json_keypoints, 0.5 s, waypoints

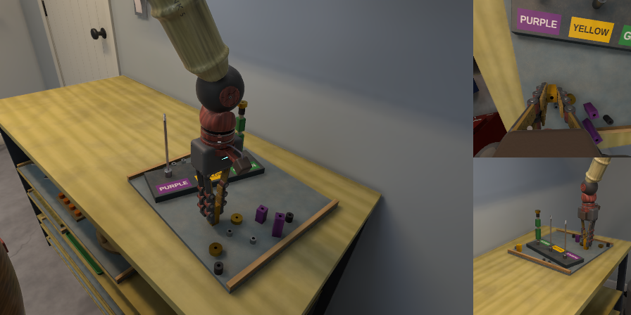R 498 -292 54, 0 1 -100, 94 -34 0, 19. Base. Camera 107 -547 496, 74 40 -54, 51 -85 8
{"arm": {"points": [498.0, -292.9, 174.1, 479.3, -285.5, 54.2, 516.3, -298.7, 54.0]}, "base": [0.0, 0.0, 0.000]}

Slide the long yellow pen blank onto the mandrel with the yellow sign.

{"arm": {"points": [573.3, -234.4, 334.4, 558.1, -226.6, 214.4, 588.5, -241.0, 214.3]}, "base": [0.1, 0.0, 0.000]}
